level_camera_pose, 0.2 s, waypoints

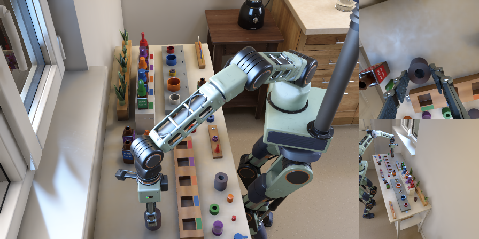R -82 975 598, 0 100 0, -7 0 100, 51. Base. Camera 1067, 0 69 72, 100 0 0
R480744400500600500493500600051 B500500500

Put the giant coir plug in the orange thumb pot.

R481737410500600500493500600047
